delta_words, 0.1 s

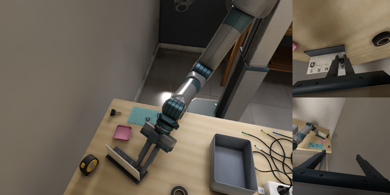R 38 297 1047, -59 43 -68, -81 -30 51, 128. L -29 688 286, -48 70 -54, 75 0 -66, 20. Camera 739, -1 72 69, 100 1 0

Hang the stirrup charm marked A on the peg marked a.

R right 0 tipaway 0 L left 3 down 4 near 4 close 1
